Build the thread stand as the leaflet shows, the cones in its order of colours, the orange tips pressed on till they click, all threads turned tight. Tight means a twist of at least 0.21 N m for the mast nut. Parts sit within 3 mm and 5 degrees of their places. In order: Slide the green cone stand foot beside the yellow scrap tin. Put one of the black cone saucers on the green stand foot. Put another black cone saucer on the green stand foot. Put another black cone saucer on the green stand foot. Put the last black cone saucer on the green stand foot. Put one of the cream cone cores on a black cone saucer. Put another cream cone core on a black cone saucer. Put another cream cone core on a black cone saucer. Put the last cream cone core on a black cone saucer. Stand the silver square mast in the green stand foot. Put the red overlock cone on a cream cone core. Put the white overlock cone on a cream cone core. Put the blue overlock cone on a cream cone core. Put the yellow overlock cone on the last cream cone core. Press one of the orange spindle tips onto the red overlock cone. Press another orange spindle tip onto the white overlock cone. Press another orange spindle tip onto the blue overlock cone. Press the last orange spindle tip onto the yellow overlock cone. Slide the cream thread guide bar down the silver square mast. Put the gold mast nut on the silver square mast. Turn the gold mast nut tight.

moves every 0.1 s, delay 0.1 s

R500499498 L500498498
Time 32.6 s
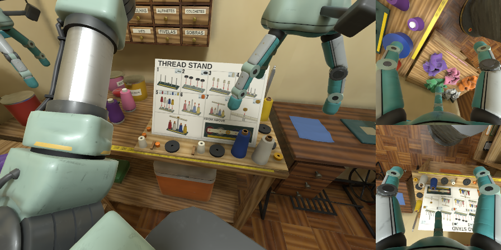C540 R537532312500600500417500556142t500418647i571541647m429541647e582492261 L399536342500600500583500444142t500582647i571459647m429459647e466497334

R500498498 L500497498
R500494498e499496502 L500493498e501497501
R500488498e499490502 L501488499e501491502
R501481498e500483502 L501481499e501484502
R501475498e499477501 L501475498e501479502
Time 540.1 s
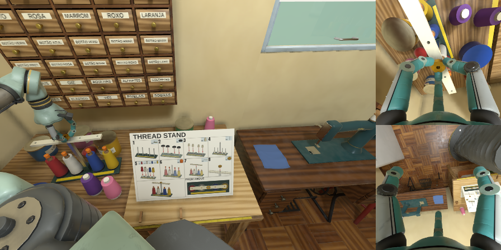C540 R615532247500600500417500556142t500418647i571541647m429541647e623505185 L374612366501600499529499404023t500518646i516491646m482490646e373557296

L500498498501551499500e500495500
L500498498501562499500
L500498499501566499500
L500498499501568499500t500490496i486507493m515508493e500494502
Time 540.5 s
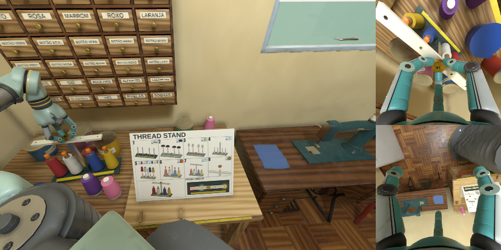C540 R615532247500600500417500556142t500418647i571541647m429541647e623505185 L375612366501600499481499402023t500519646i516491646m482490646e373556296

L501498499501568500500t500488495i484508492m516509492
L501498499501569500500t500490496i486507493m515508493
L501498498501569500500i487507494m514507494
L500498498501569499500i486508493m515507493e501491503
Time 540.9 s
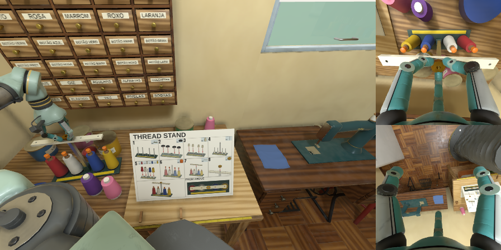C540 R615532247500600500417500556142t500418647i571541647m429541647e623505185 L375612366501600499418500442023t500519646i516491646m481490646e373553296

L500498498500569499500t500488494i484509491m517508491
L500498498500569499500t500487494i483510490m519510490e501495502
L501498499501569499500t500486493i482510489m520510489
L501498499501569499500
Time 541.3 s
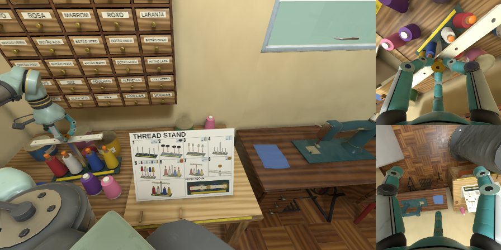C540 R615532247500600500417500556142t500418647i571541647m429541647e623505185 L374612366501600499401501516023t500518646i516491647m482490646e373550296

L500498498501569499500
L501498498501568499500e501494501
L500498498501568499500
L500498498501569499500
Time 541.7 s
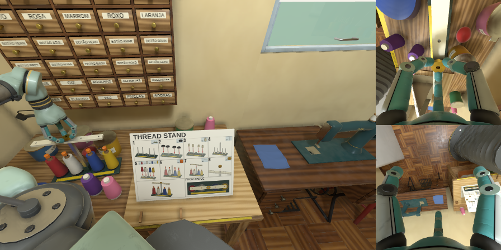C540 R615533247500600500417500556142t500418647i571541647m429541647e623505185 L375612366501600499440502580022t500518646i516491646m482489646e373548296

L500498498501569499500e501495501
L500498498501569499500
L501498499501569499500
L500498498501569499500e501495501
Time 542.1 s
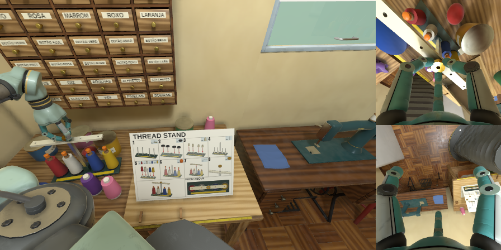C540 R615532247500600500417500556142t500418647i571541647m429541647e623505185 L375612366501600499513501599022t500518646i516491646m482489646e374546296

L501498498501569499500
L500498498501569499500
L501498498501569499500e501496502
L500498498501568499500
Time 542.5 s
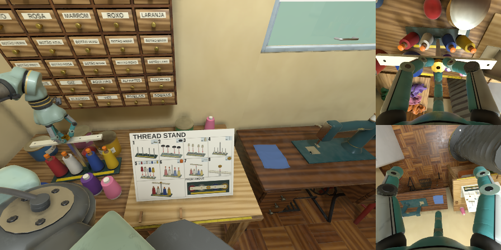C540 R615532247500600500417500556142t500418647i571541647m429541647e623505184 L375612366501600499579500562022t500518646i515491646m482489646e374544296

L501498499501568499500
L500498499501569499500
L500498498501569499500e501497501
L500498498501569499500
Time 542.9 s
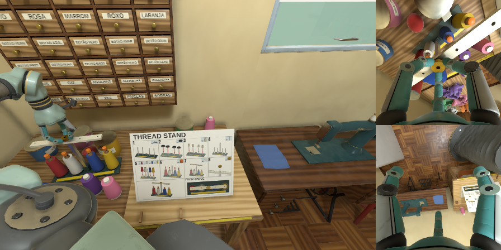C540 R615533247500600500417500556142t500418647i571541647m429541647e623505185 L375612366501600499599499490022t500518646i516491646m482489646e374542297

L500498498501565499500
L500498498501547500500
L501498498500527500500t500489495i484507492m518509491
Lt499492497i487506494m515507493
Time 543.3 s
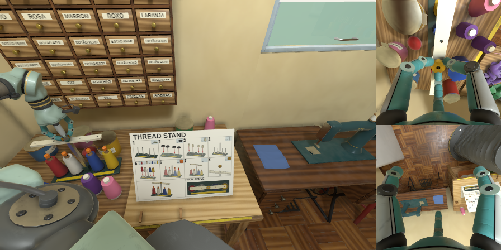C540 R615533247500600500417500556142t500418647i571541647m429541647e623505185 L374612366501600499565499424022t500518646i516491646m482489646e375540297

hold
L500498499
hold
hold
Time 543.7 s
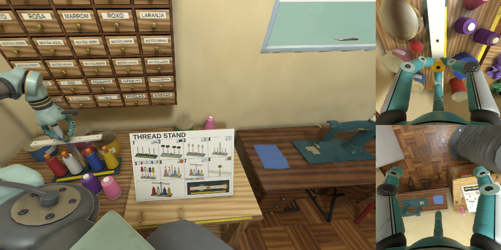C540 R615533247500600500417500556142t500418647i571541647m429541647e623505185 L375612366501600499561498421023t500519646i516491646m482490646e375540297

Lt500495498i493503497m508504497
Lt500499500i499500500m501500500
Lt500502500i501499500m499499500
Lt500503500i502499500m498499500
Lt500504500i503498500m497498500
Lt500507500i508496500m494496500
hold
Lt500505500m497498500
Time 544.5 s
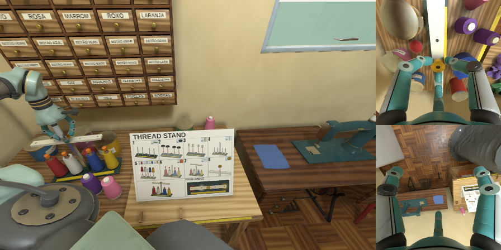C540 R615533247500600500417500556142t500418647i571541647m429541647e623505185 L374612366501600499561498421033t500524647i520488647m478487647e375540297

Li502499500
hold
L500498498500496500500
L500497498500488500500
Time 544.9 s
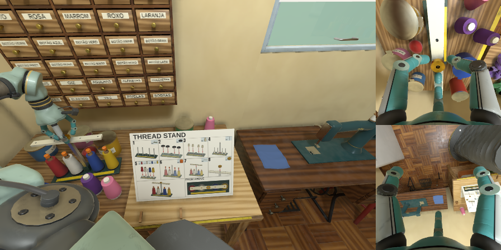C540 R615533247500600500417500556142t500418647i571541647m429541647e623505185 L374612366501600499561498421042t500529647i525486647m475485647e375540297

L499497498500474500500
L500497499500457501500e499506499
L500497499500443501500
L501498499500436501500
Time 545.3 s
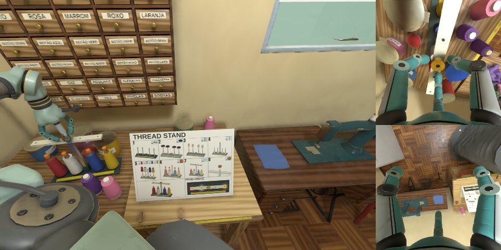C540 R615533247500600500417500556142t500418647i571541647m429541647e623505185 L374612366501600499583499444042t500529647i525486647m475485647e375540297

L500498498500433501500
L500499498499432501500e499507499
L500498498499432501500
L501498499499432500500
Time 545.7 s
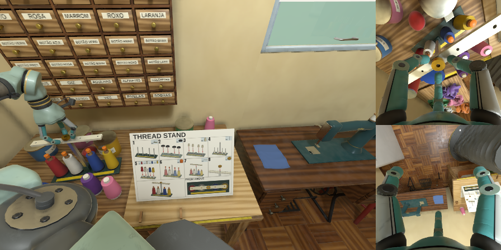C540 R615532247500600500417500556142t500418647i571541647m429541647e623505185 L374612366501600499599499516042t500529647i525486647m475485647e374542296

L501498499500432501500
L500499498500431501500e499507500
L500498498500431501500
L500498498499431501500
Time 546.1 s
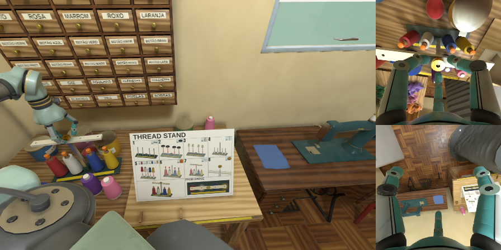C540 R615533247500600500417500556142t500418647i571541647m429541647e623505185 L374612366501600499560500580042t500529647i525486647m475485647e374544296

L500498499499432501500e500507501
L500498499499432501500
L501499499500432501500
L500499498500432501500e499508501
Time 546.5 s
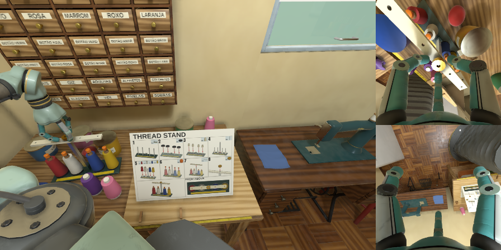C540 R615532247500600500417500556142t500418647i571541647m429541647e623505185 L374611366501600499488501599042t500529647i525486647m475485647e374546296

L500498498500431501500
L500498498499431501500
L501498498499431501500e500508502
L501499498499432500500
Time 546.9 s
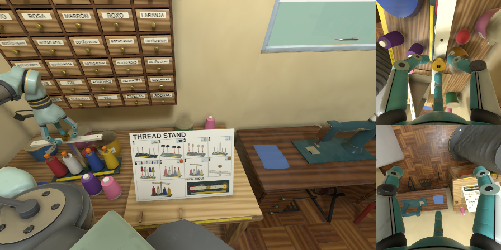C540 R615532247500600500417500556142t500418647i571541647m429541647e623505185 L374612366501600499416501555042t500529647i525486647m475485647e373549296

L501498499500432501500
L500498499500432501500
L500498499499432501500e500509501
L500498498499432500500
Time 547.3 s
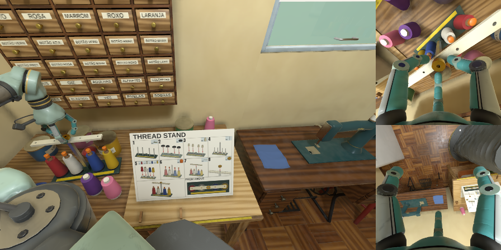C540 R615532247500600500417500556142t500418647i571541647m429541647e623505185 L374612366501600499400501491042t500529647i525486647m475485647e373550296

L500499498499431501500
L500499498500431501500
Re500500500 L501499499500432501500e500510501
L501499499500432501500
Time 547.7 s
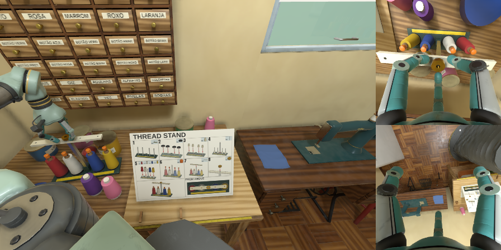C540 R615532247500600500417500556142t500418647i571541647m429541647e623505185 L374612366501600499435500424042t500529647i525486647m475485647e373553296

L501499499499432501500
L500499498499432501500e501510502
L500499498500443500500
L500499498500463500500
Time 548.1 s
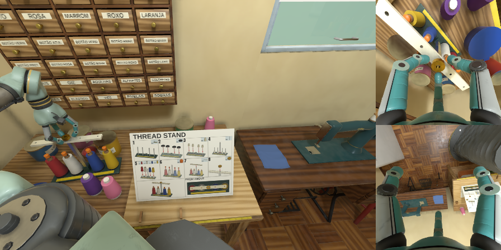C540 R615532247500600500417500556142t500418647i571541647m429541647e623505185 L374612366501600499505499400042t500529647i525486647m475485647e373556296

hold
hold
L500498499
hold
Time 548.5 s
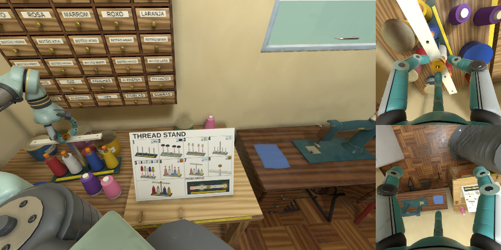C540 R615531247500600500417500556142t500418647i571541647m429541647e623504185 L374611366501600499528498404042t500529647i525486647m475485647e373557296

Lt500496500i496502500m504502500
Lt500495500i495503500m504503500
Lt500495500i495503500m504503500
Lt500495500i495503500m504503500
Lt500495500i495503500m505502500
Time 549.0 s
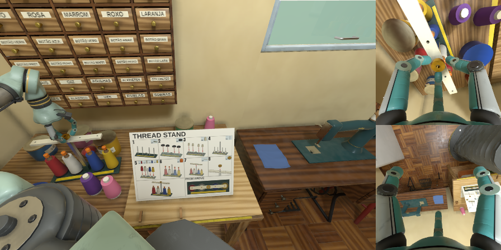C540 R615532247500600500417500556142t500418647i571541647m429541647e623504185 L374611366501600499528498404034t500524647i521488647m478487647e373557296

Lt500495500i495503500m505502500
Lt500495500i495503500m505503500
Lt500497499i495503498m504503498
Lt500491496i487507493m512507494
Lt500486492i481511488m518511489
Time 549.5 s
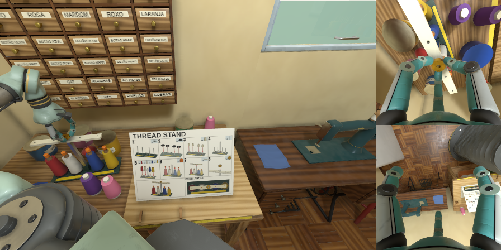C540 R615532247500600500417500556142t500418647i571541647m429541647e623504185 L374611366501600499528498404025t500520647i518490648m481489648e373557296

L500499499500501500500t500485492i481511488m519511489
L501498499500508500500
L501498498501517500500
L501498498501535500500
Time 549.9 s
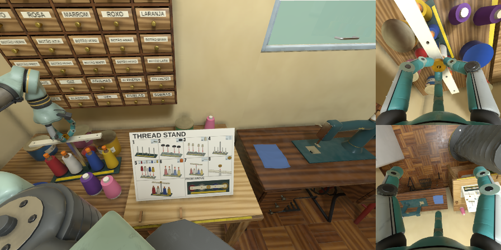C540 R615531247500600500417500556142t500418647i571541647m429541647e623504185 L374611366501600499526498403023t500520646i515490646m482490646e373557296

L501498498501550500500i483512490
L501498498501561499500e500493501
L500498499501566499500
L500498499501568499500
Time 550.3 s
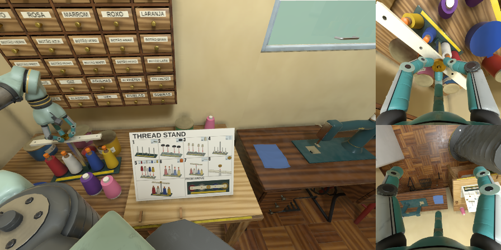C540 R615532247500600500417500556142t500418647i571541647m429541647e623504185 L374611366501600499479499402023t500519646i515490646m482491646e373554296

L500498499501568499500i484513489e500494502
L500498498501568500500
L501498498501568499500
L501498498501569500500
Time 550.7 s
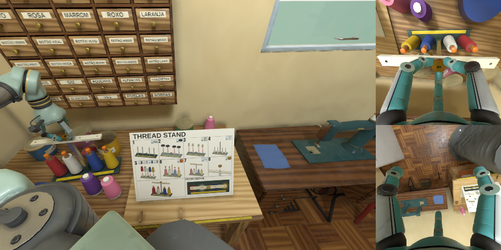C540 R615532247500600500417500556142t500418647i571541647m429541647e623505185 L374612366501600499417500444023t500520646i515490646m482490646e373553296

L501498498501569499500e501492503
L500498498501569499500
L500498499501568499500
L500498499501568500500e501495502
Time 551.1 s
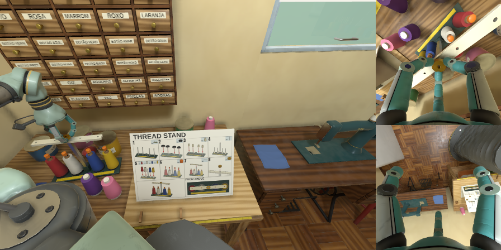C540 R615533247500600500417500556142t500418647i571541647m429541647e623505185 L374612366501600499402501517023t500520646i515490646m482490646e373550296

L500498499501568500500
L501498498501568499500
L501498498500568499500i484514490m519509490
L500498498501568499500e501494503
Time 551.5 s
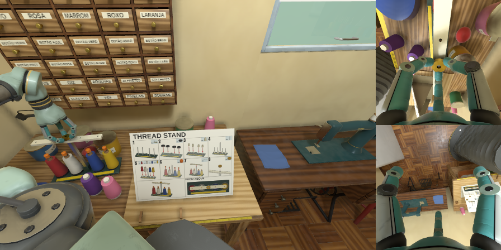C540 R615532247500600500417500556142t500418647i571541647m429541647e623505185 L374612366501600499441501581023t500520646i515490646m482490646e373548296

L500498498501569499500
L500498498501569499500
L501498498501569499500e501496502
L501498498501568499500m517511490
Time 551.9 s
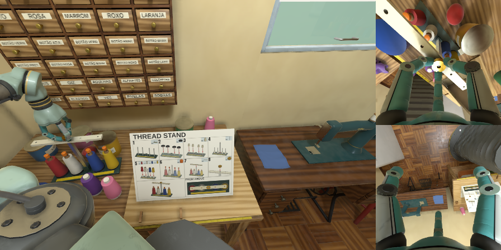C540 R615532247500600500417500556142t500418647i571541647m429541647e623505185 L374612366501600499514501599023t500520646i516491647m483490646e374545296

L501498499501568499500
L500498498501568499500e501496502
L500498498501568499500
L500498498501569499500
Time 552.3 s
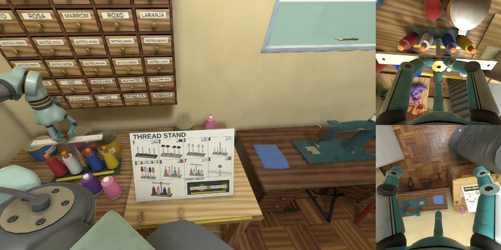C540 R615532247500600500417500556142t500418647i571541647m429541647e623505185 L375612366501600499578500562023t500520646i516491646m483490646e374544296

L500498498501569500500
L501498498501569500500e501497501
L501498499501568499500
L501498499500568499500
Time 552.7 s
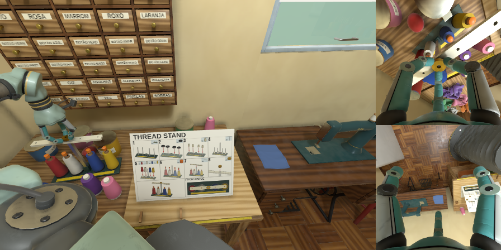C540 R615533247500600500417500556142t500418647i571541647m429541647e623505184 L374613366501600499599499490023t500520646i516491646m483490646e374542296

L500498499500565499500
L500498498500547500500
L500498498501527500500
hold
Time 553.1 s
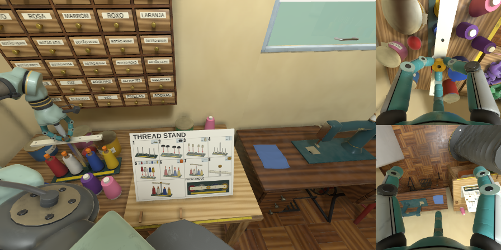C540 R615532247500600500417500556142t500418647i571541647m429541647e623505184 L374613366501600499569498428023t500520646i516491646m483490646e375540297

hold
hold
hold
Lt500492497i492507496m509505496
Lt500499500i499500500m501500500
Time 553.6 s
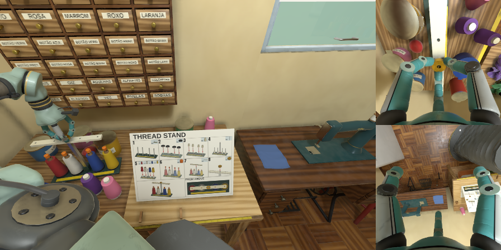C540 R615532247500600500417500556142t500418647i571541647m429541647e623505184 L374612366501600499562499421024t500521647i517491647m482490646e375540297

Lt500502500i501499500m499499500
Lt500503500i502499500m498499500
Lt500504499i503499499m497499499
Lt500507500i508496500m494497500
Lt500505500i507496500
hold
